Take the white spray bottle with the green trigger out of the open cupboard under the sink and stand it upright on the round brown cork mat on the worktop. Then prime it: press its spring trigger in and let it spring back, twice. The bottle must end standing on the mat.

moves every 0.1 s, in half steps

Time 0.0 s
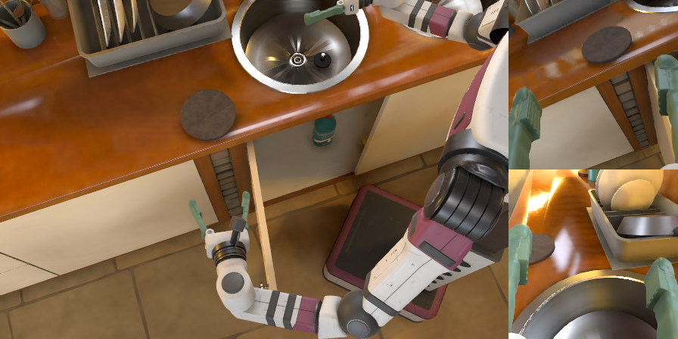C570 R517774457401511491494523597100e622768431 L468775333480533592598512517100e537753270

R500500500500500500460
R504502502494506502460 L499500498
R510506508486514505460 L497502495497498499500
R516510513476520507460 L495504493496498501500
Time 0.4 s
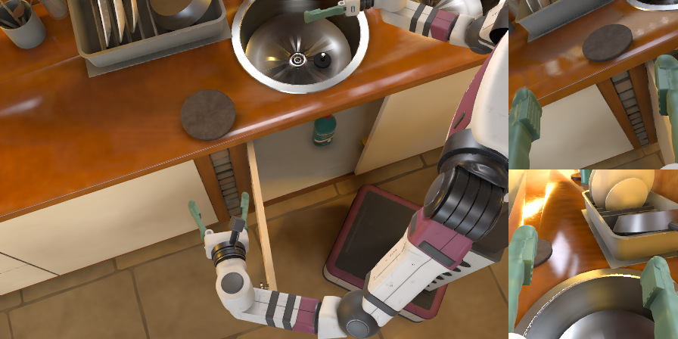C570 R518775458400508497500531595088e623769428 L467775332479534592598512518100e537753270

R520514518468528510460 L496504491496498501500
R524520520462534512460 L493504490496498501500
R526522521458540509465 L492506488493498500500
R526526521456544506500 L492506488493498500500
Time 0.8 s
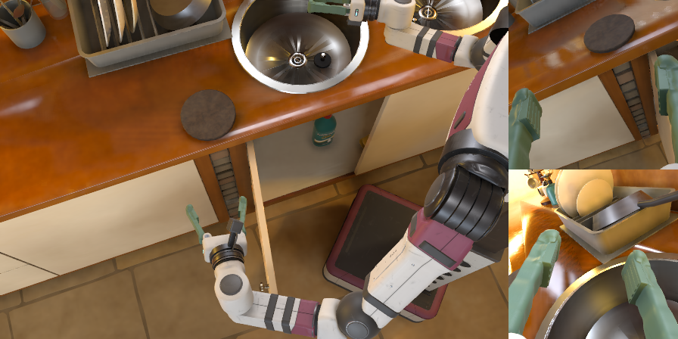C570 R523779463403504522521558579053e625772417 L466776330478538590597513519100e536752269

R526532521456546503500 L492506488493498500500
R526536521458548499500 L491506487493496500500
R527538518462550494500 L489506488493496500500
R529536514463550492500 L488508486491496501500
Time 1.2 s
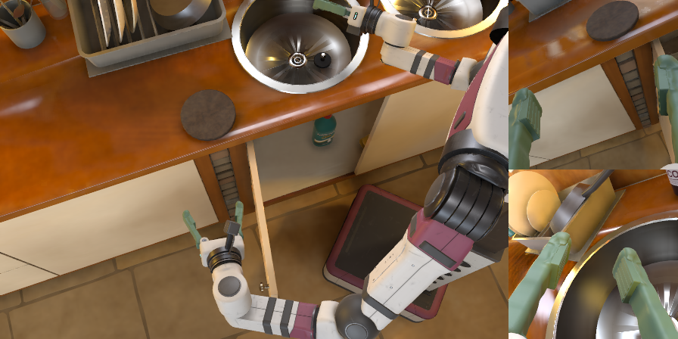C570 R529787467417518553545577544040e623773403 L464778327476543587597514520100e536751268

R531534510460548491500 L489508483491496501500
R534532503456544496500 L489508483491496501500
R537530497453540503500 L489508483491496501500
R538530491449534511500 L489506483491496501500
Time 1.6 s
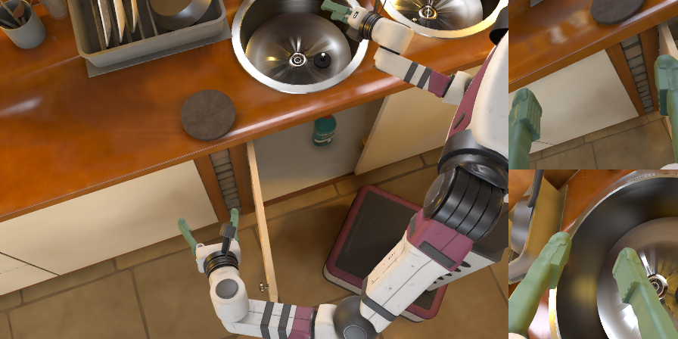C570 R537794468436540566553585500040e618773393 L461780323473548583596516522100e535749267

R536532485445528516500 L488508482491494501500
R536532478445522518500 L486508480491494501500
R536530471444516521500 L485508479491494501500
R539526458444510524500 L484508480491494501500
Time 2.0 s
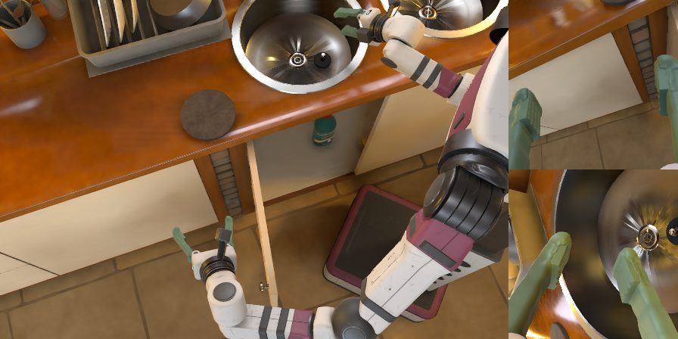C570 R545801462438557554537582456040e621773390 L458782319469554578595518525100e534748266

R542520447444502524500 L485510479491494501500
R543516432443494522500 L485508479492492503500
R544512416443488520500 L485508479491492504500
R547506402443486520500 L485508479492494503500
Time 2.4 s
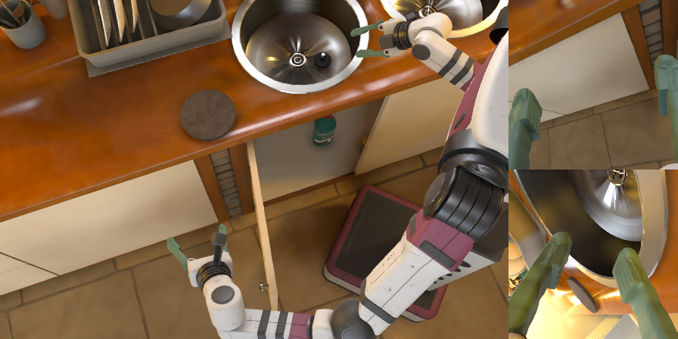C570 R555805445427564524528560425040e635770387 L454784314464558573593522529100e533747265

R550504393442484515500 L486506480494494502500
R551502387443484512500 L485506481492494503500
R552502385444486510500 L485506481492494503500
R552504385442488508500 L486506483494494502500
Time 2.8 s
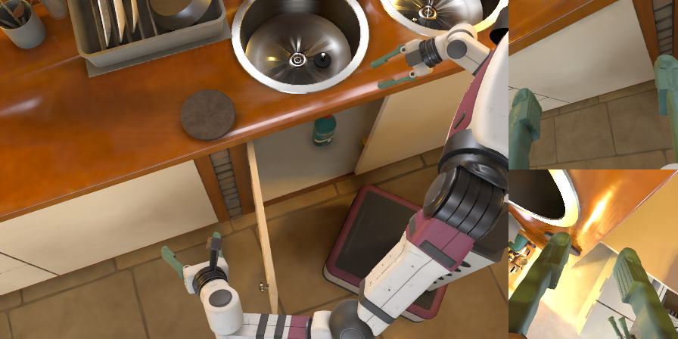C570 R567805420421560489533526409040e651764382 L451785310460561568591525532100e532746265

R550508386442490508500 L489506483494494502500
R544526390445490508500 L489506483494494502500
R535550399448492509500 L489506483496494501500
R517576423459498511500 L488504486496494501500
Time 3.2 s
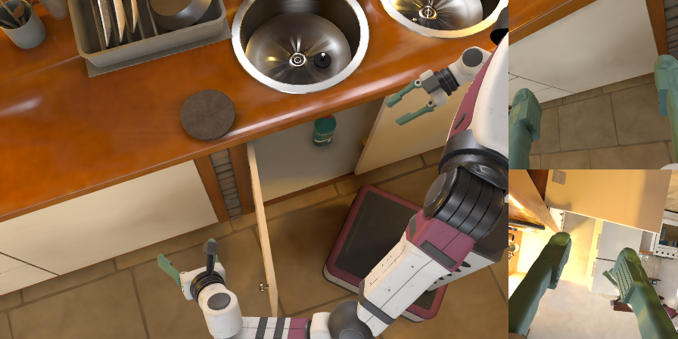C570 R575813397418545463537492407040e659758378 L449786306456563564590527535100e532745265

R499598452474502511500 L489504488494496502500
R478610479489508505500 L490504490495496503500
R460614498500516500500 L490504490497496502500
R445608508508522494500 L492504488497496499500
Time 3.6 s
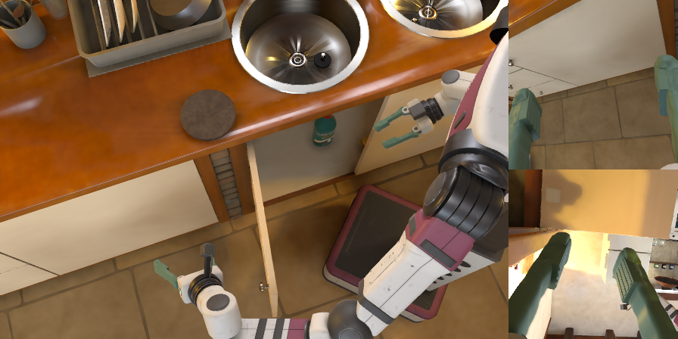C570 R569836393413538469528486405040e649765385 L447787303453564561588529537100e531744265

R433598512513526487500 L493502490496496501500
R427584514512528482500 L493502490
R429566513514526481500 L493504490498498501500
R440548512513520484500 L494502495498496501500
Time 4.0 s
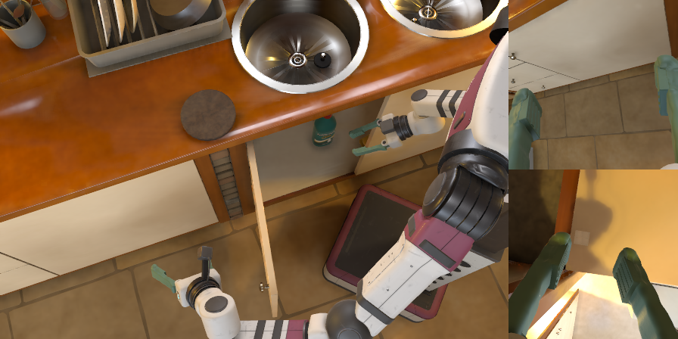C570 R553853395414549490508494400040e631771388 L445788301452565558587531538100e531744265

R454534510511514485500 L497502495
R471520508508508490500 L499500496498498501500
hold
hold
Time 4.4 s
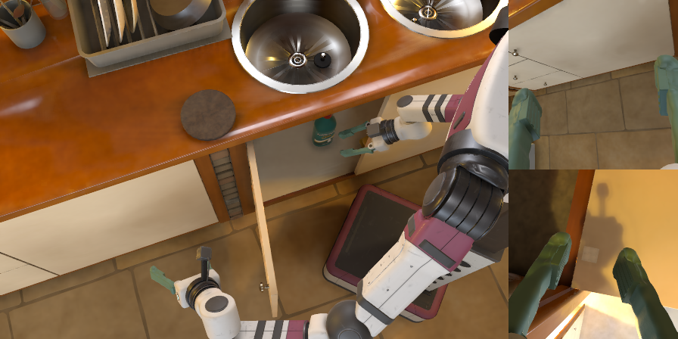C570 R547856397416554497503498400040e624772388 L445788300450566557586532539100e531744264

L500500500
hold
hold
R500504500 L500504500
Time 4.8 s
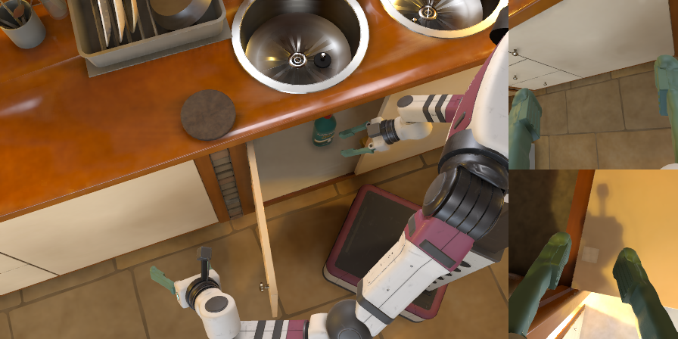C570 R548856396416554497503498400040e624772388 L445788300450566557586532539100e531744265

R500510500e499510498 L501510502e500510500
R501518502e501518494 L501516502e499518498
R500524500e502524496 L500522500e499524498
R500528500e501528497 L499526498e500528500
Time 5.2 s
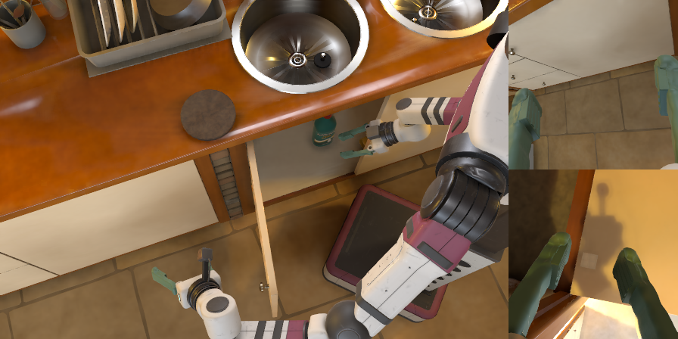C570 R548861397416554497503498400040e624776388 L445792300450566557586532539100e531748265

R500534500e501534497 L500534500e500534500
R500540500e500540500 L500540500e500540500
R500546500e496542505 L500546500e499544503
R500552500e493544515 L500550500e499544506
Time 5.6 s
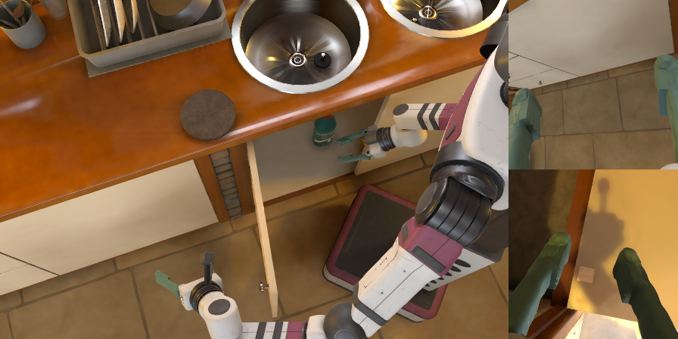C570 R548870396416554497503498400040e623784388 L445802300450566557587532539100e531756265

R501550502e493544515 L501548502e501544504
R501546502e496542508 L501544502e499542503
R500542500e499540498 L500540500e500540500
R500542500e499542498 L500542500e498542501
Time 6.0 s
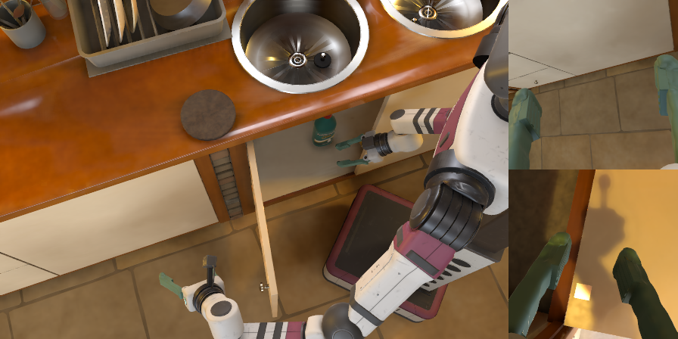C570 R548880397416554497503498400040e622794390 L445812301450566557586532539100e531766265

R502542499e499542498 L500542500e500542500
R500542500e500542500 L500542500e500542500
R500544500e498542501 L500542500e500542500
R500540500e501540494 L500538500e499540498
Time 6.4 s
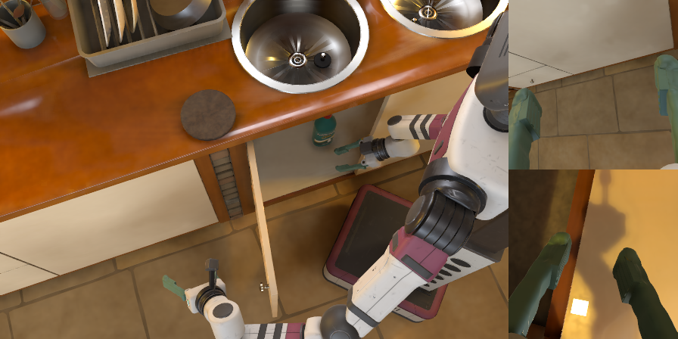C570 R548890397416554497503498400040e622804391 L445822300450566557586532539100e531776266

R500540500e502540496 L500540500e500540500
R500544500e497542502 L502542499e500542500
R500542500e499542498 L500542500e500542500
R500542500e501542497 L500542500e500542500
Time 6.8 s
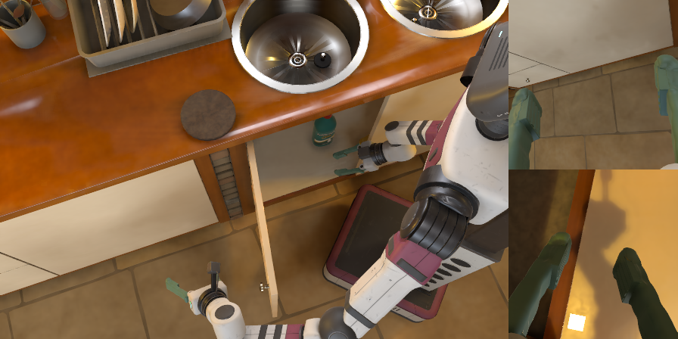C570 R548899397416554497503498400040e622813390 L445831300450566557586532539100e531785265

R500542500e501540497 L501540502e500540500
R500542500e498542501 L501542502e500542500
R502542499e499540498 L500540500e498540501
R500540500e502540496 L500538500e500540500
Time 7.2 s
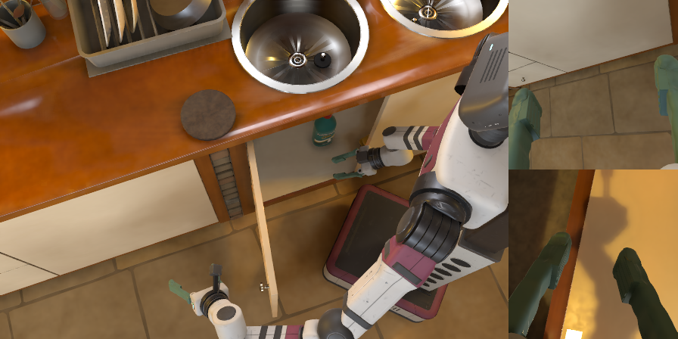C570 R548909397416554497503498400040e622822390 L445840301450566557586532539100e531794265

R500542500e501542497 L500542500e500542500
R500544500e498542501 L500546500e499544503
R501542502e500542500 L500542500e500542500
R501542502e500540500 L500540500e500540500
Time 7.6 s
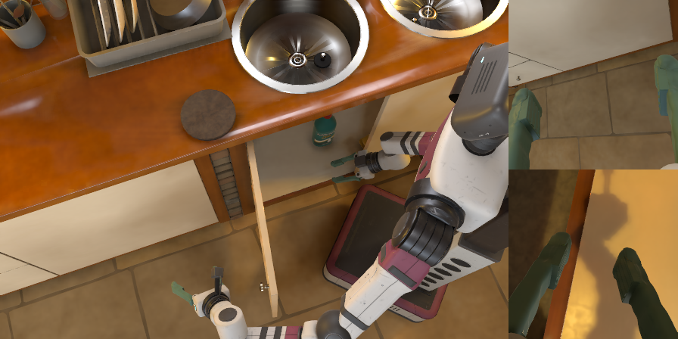C570 R548918397416554497503498400040e622832390 L445850301450566557586532539100e531804266

R500540500e501540497 L500538500e500540500
R500540500e499540498 L500540500e500540500
R500542500e498540501 L500542500e500540500
R500542500e498540501 L500542500e500542500
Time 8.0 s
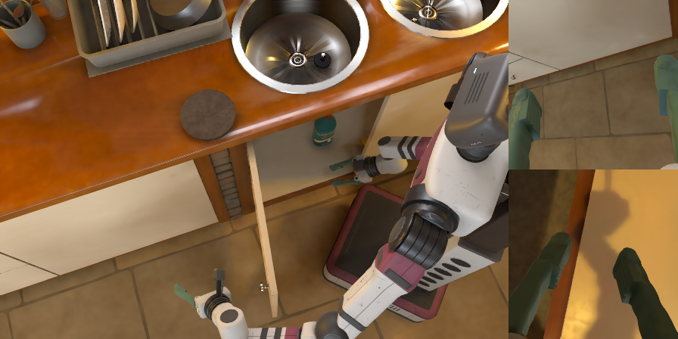C570 R548927397416554497503498400040e622841390 L445859300450566557586532539100e531813266

R500542500e499540498 L500540500e500540500
R502542499e501540497 L500540500e500540500
R500542500e499540498 L500542500e500542500
R500542500e500542500 L500542500e500542500
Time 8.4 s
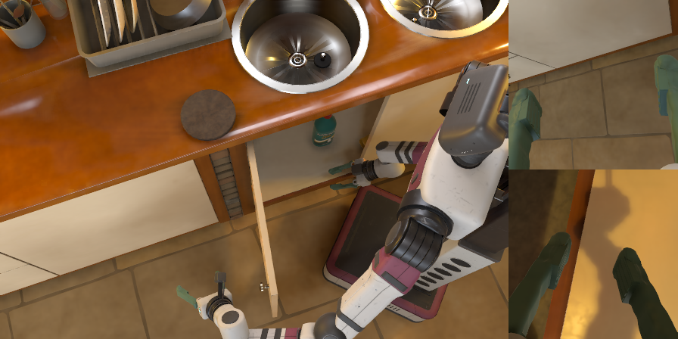C570 R548937397416554497503498400040e622850390 L445868300450566557586532539100e531822266

R500542500e501540497 L501540502e500542500
R500542500e501540497 L501540502e500542500
R500540500e501540497 L502542499e500542500
R500540500e501540497 L502540499e500540500
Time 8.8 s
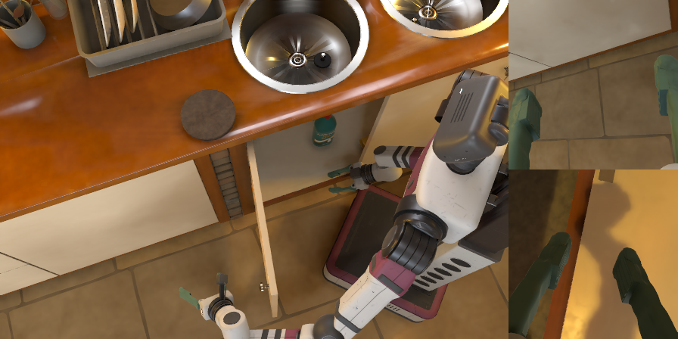C570 R548946397416554497503498400040e622860390 L445878300450566557586532539100e531832265

R500540500e501540497 L500540500e500540500
R500538500e503540493 L500536500e499538498
R500532500e506538484 L500532500e499536496
R500526500e506532484 L500526500e499530496
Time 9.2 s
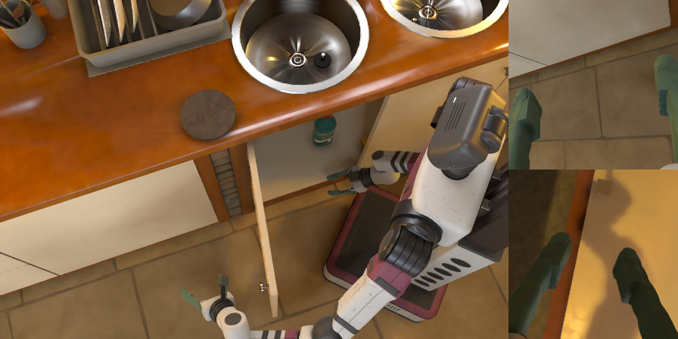C570 R548954397416554497503498400040e623869388 L445885301450566557586532539100e531841265

R500518500e503520493 L500518500e499520498
R500512500e499512498 L500512500e500512500
hold
R501502502
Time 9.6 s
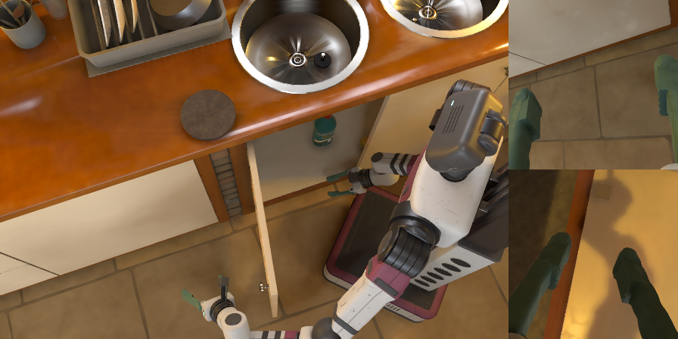C570 R548956396416554497503498400040e624872387 L445887300450566557586532539100e531844265

hold
hold
R483498514 L500502500
R465494527
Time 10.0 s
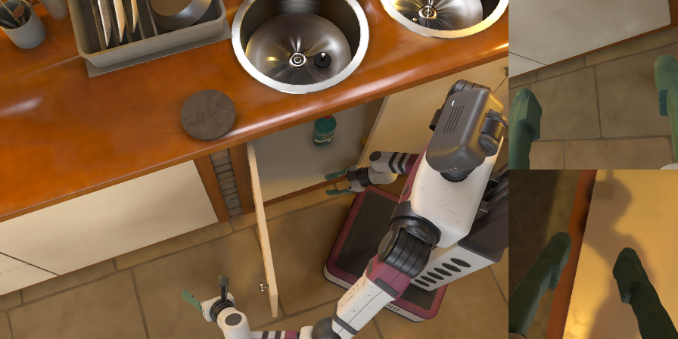C570 R545955399416554497503498400040e623872388 L445887300450566557586532539100e531844265

R449488539502502499500
R437482550
R426474558503504501500
R420470564503506501500
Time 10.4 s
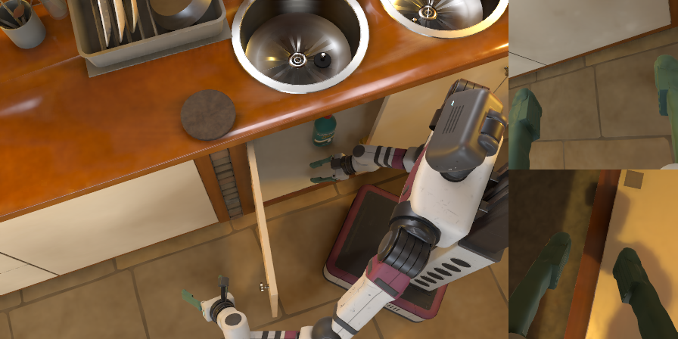C570 R530951410416554499501500400040e614873392 L445888300450566557586532539100e531844265

R416464565500506500500
R416458565500506500500
R419454563502508499500
R421452561502510499500
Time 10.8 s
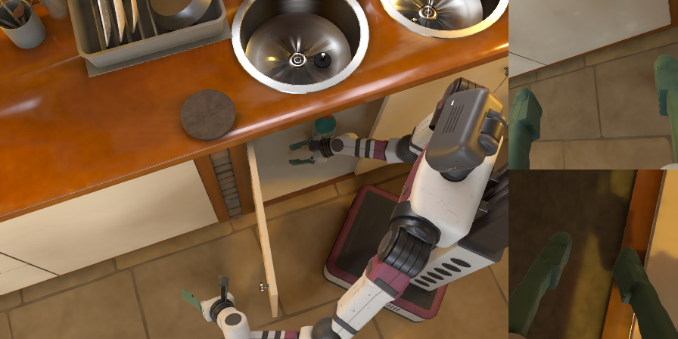C570 R511941424416554503496500400040e601871399 L445888300450566557586532539100e531844265

R420448560499510498500
R421444559501508497500
R425440554503508498500
R429438549503510498500
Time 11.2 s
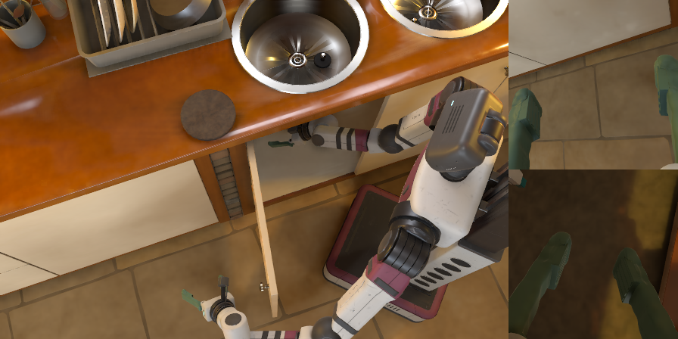C570 R494928436417556509490501400040e588867405 L445888300450566557586532539100e531844265

R435444540505510497500
R445450533507506495500
R458460524507504495500
R472470519505504497500
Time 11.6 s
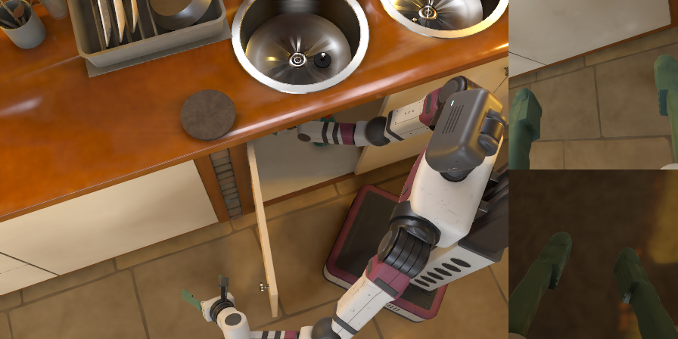C570 R483918443420558515486506401040e577861409 L445888300450566557586532539100e531844265

R487484509
R497496502502502499500
hold
hold
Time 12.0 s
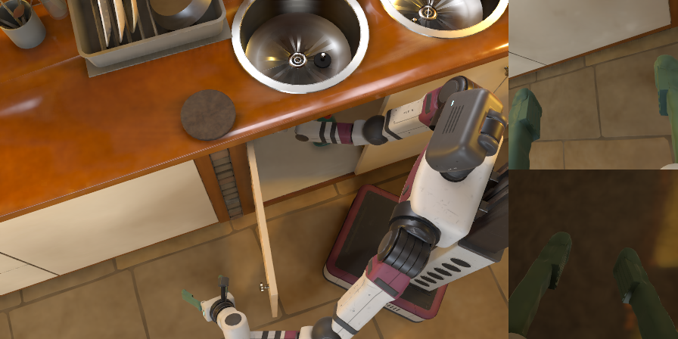C570 R481917444420558516485507401040e575860409 L445888300450566557586532539100e531844265

hold
L500502500
R500498500 L500504500
Re506512498 L501506502e500508500
Re508520497 L501510502e501512497
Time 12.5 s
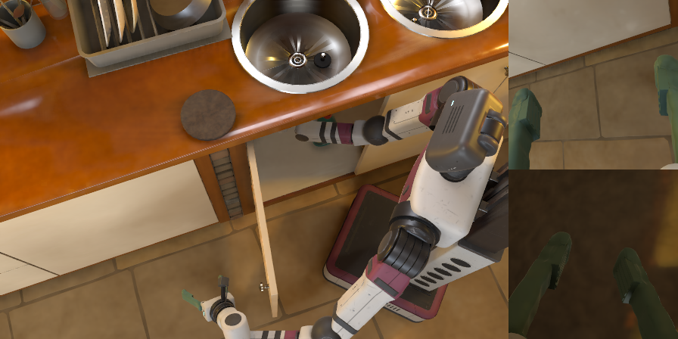C570 R481916444420558516485507401040e575861409 L445889301450566557586532539100e531845265

Re508522497 L502514499e501514497
Re508522497 L501516497e500516500
Re507524495 L500518500e500518500
Re507528495 L500520500e498522501
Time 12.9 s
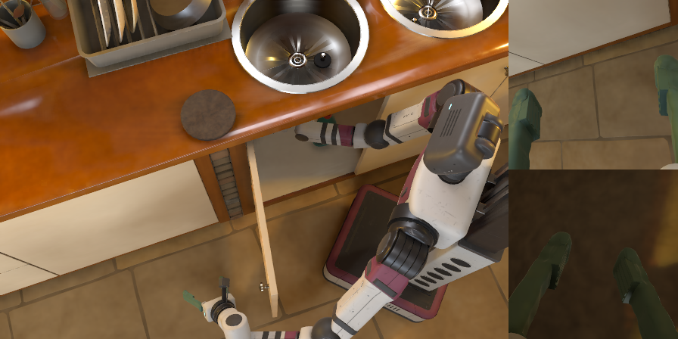C570 R481916443420558516485507401040e577866408 L445892300450566557586532539100e531848265

Re507530495 L500524500e500524500
Re507532495 L500526500e500528500
Re507534495 L500530500e500530500
Re505536497 L500532500e500532500
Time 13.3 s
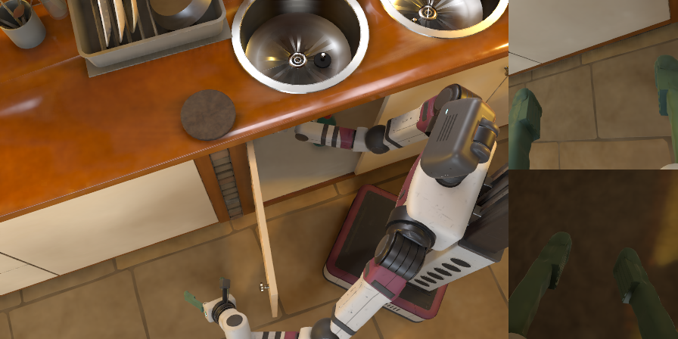C570 R481916443420558516485507401040e578873407 L445898300450566557586532539100e531854265

Re505536497 L500532500e500534500
Re502538496 L500534500e500536500
R500498500e501540497 L500536500e500538500
Re501540497 L500540500e500540500
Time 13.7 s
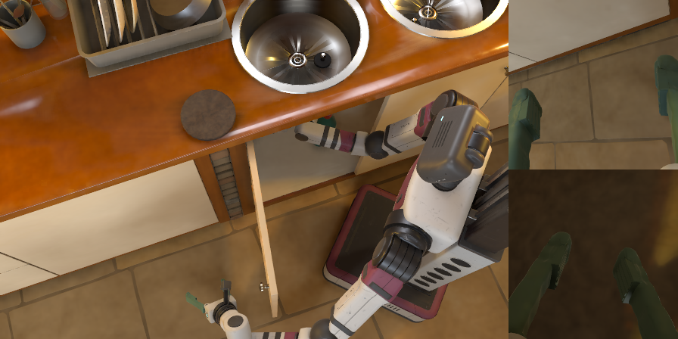C570 R482916444420558516485507401040e579881406 L445906300450566557586532539100e531863265

Re499540498 L500540500e500540500
Re497538499 L500542500e500542500
Re496538501 L500542500e498542501
Re496538501 L500544500e499542503
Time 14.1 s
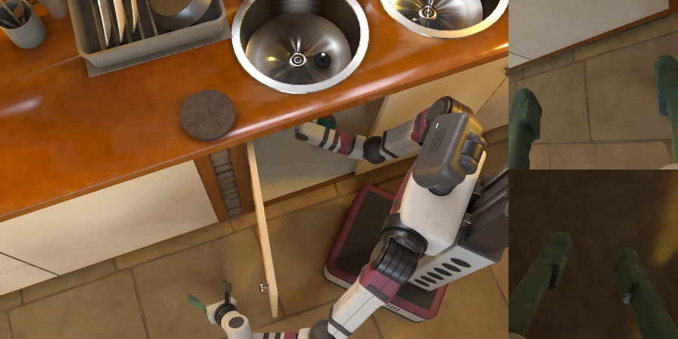C570 R482916443420558516485507401040e579890405 L445916300450566557586532539100e531872265

Re494536502 L501544502e499542503
Re494534502 L501544502e499542503
Re492534503 L500542500e499540503
Re492534503 L500540500e498540501
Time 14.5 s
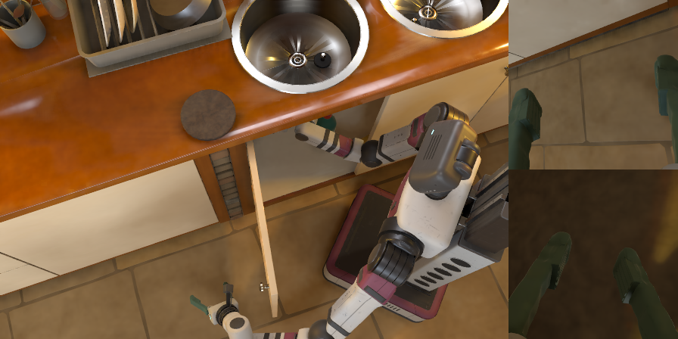C570 R482916443420558516485507401040e577898405 L445926301450566557586532539100e531881265

Re491534504 L500540500e500540500
Re489534505 L500540500e500540500
Re490534507 L500540500e500540500
Re488532508 L500540500e500540500
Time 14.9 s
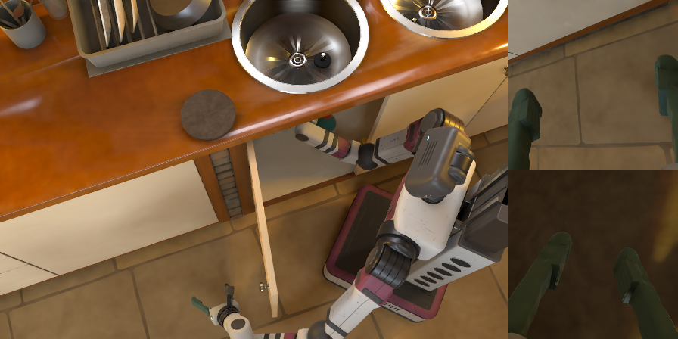C570 R482916443420558516485507401040e575906406 L445935301450566557586532539100e531890265

Re488532508 L500540500e500540500
Re488532508 L500540500e500540500
Re487530509 L500540500e500540500
Re487530509 L500540500e500540500
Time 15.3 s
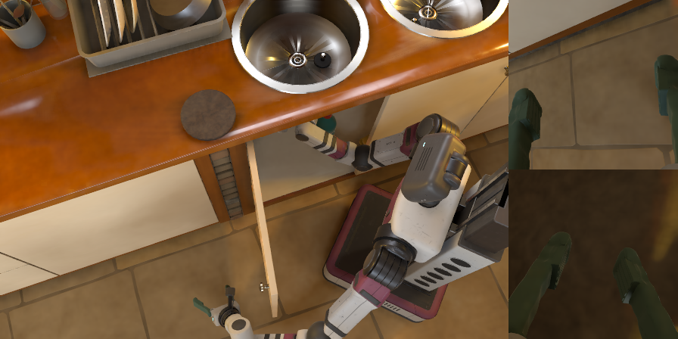C570 R482916444420558516485507401040e572912407 L445944301450566557586532539100e531899266

R500500500e487528509 L502538499e501540497
Re485528510 L502534499e501538497
Re485528510 L500532500e501536497
Re486526512 L500532500e499536496
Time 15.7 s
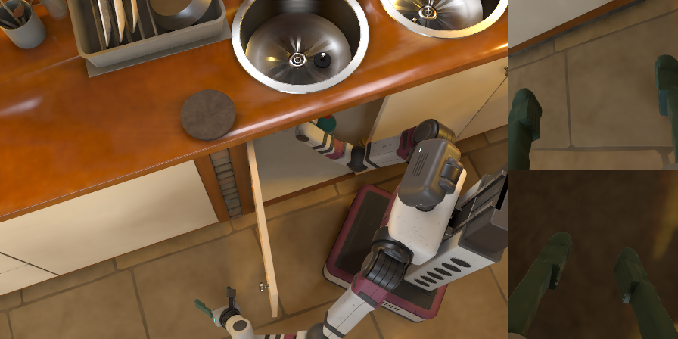C570 R482916443420558516485507401040e569919409 L445952300450566557586532539100e531908265

Re488522511 L500530500e499532498
R500502500e490518510 L500526500e500528500
Re491514508 L500522500e500524500
Re493512507 L500522500e500522500
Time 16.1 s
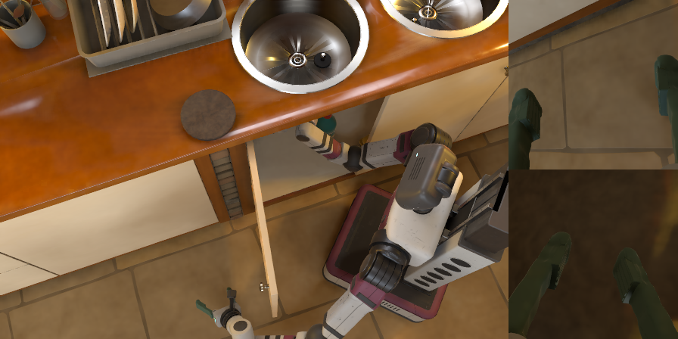C570 R482917444420558516485507401040e566923411 L445958300450566557586532539100e531914265

Re493510507 L500520500e500520500
L500516500e500516500
L500512500e500512500
L500510500e500510500
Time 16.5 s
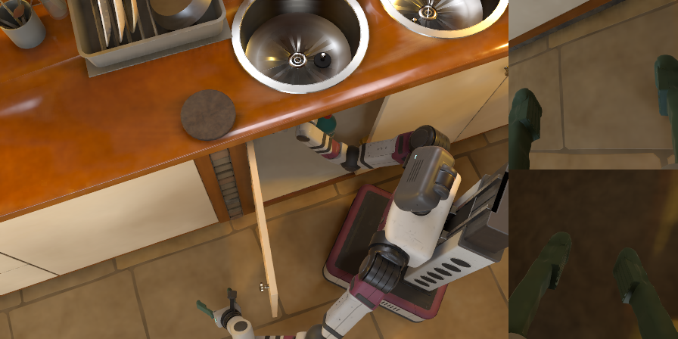C570 R482916443420558516485507401040e565925412 L445962300450566557586532539100e531918265

L500508500
hold
L501502502
hold
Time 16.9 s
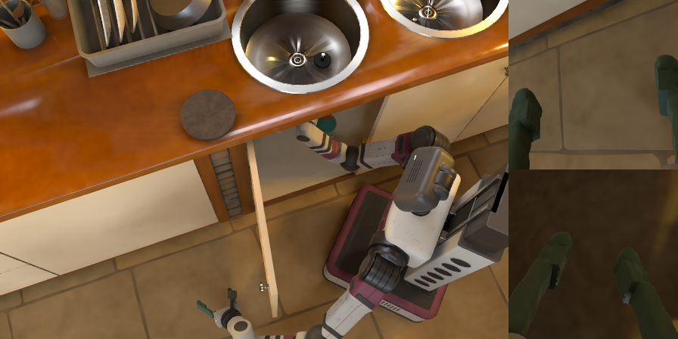C570 R482916444420558516485507401040e565925412 L445963301450566557586532539100e531919265

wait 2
R500502500 L500502500
R500510500e499510503 L500508500e500510500
R500520500e499520503 L500518500e499520498
R500528500e499530503 L500528500e499528498
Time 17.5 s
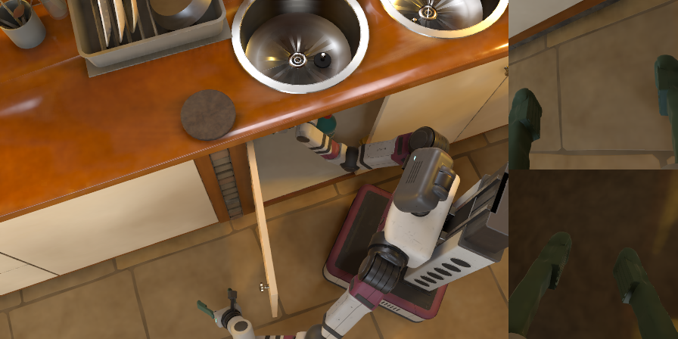C570 R482919444420558516485507401040e565928412 L445965301450566557586532539100e531921265

R500534500e500536500 L500536500e500536500
R500544500e502542499 L500544500e499542503
R500554500e505546497 L500552500e499546506
R500548500e504544499 L500548500e499544503
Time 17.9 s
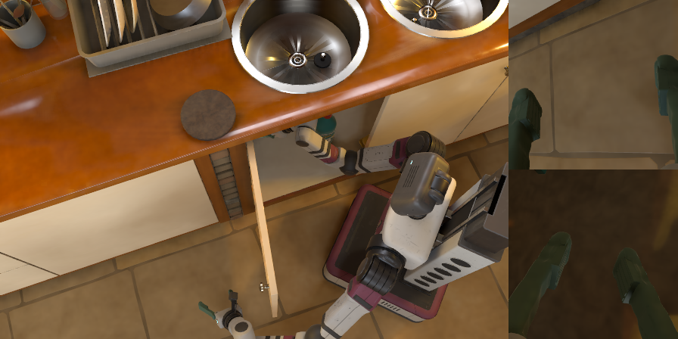C570 R482929444420558516485507401040e565937412 L445975301450566557587532539100e531930265

R500542500e501542502 L500542500e498542501
R500540500e501542502 L500540500e500540500
R500542500e501542502 L500542500e500540500
R500538500e501540502 L500538500e500540500
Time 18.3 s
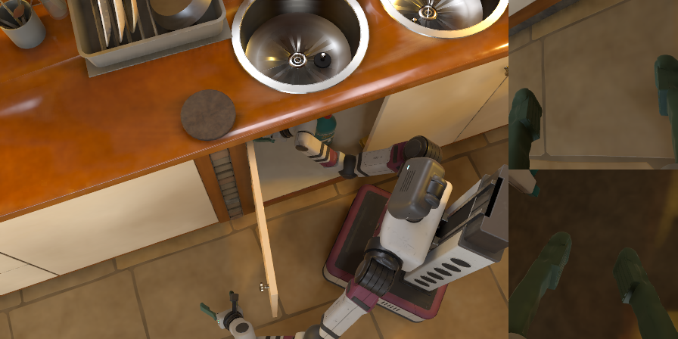C570 R481938444420558516485507401040e565946412 L445985301450566557586532539100e531940266

R500540500e501540502 L500538500e500540500
R500542500e501540502 L502540499e500540500
R500540500e501540502 L500540500e500540500
R500538500e500540500 L500540500e498540501
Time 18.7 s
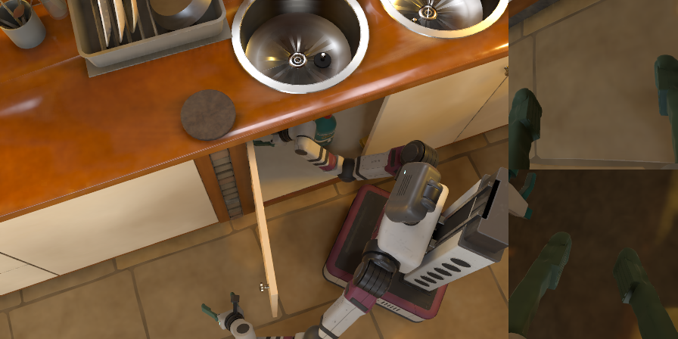C570 R481947444420558516485507401040e565955412 L445993300450566557586532539100e531949265

R500536500e501540502 L500538500e500538500
R500540500e501540502 L500538500e500540500
R500540500e501540502 L500540500e500540500
R500540500e501540502 L500540500e500540500
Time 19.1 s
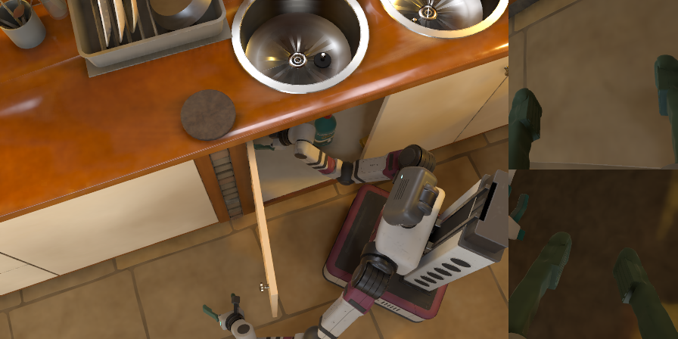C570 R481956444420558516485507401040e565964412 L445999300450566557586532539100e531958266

R500540500e501540502 L500540500e500540500
R500540500e501540502 L500540500e500540500
R502538499e501540502 L500538500e500538500
R502538499e501540502 L500538500e500538500
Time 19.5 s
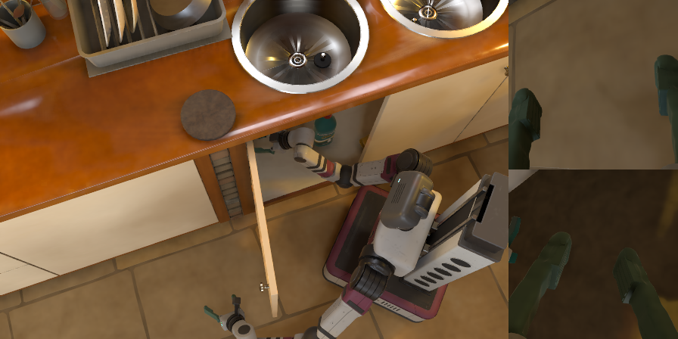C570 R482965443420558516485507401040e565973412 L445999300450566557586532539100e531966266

R500538500e499540503 L500538500e500538500
R500534500e498538504 L500534500e501538497
R500524500e495532506 L500524500e500532493
R500514500e496520505 L500512500e499518496
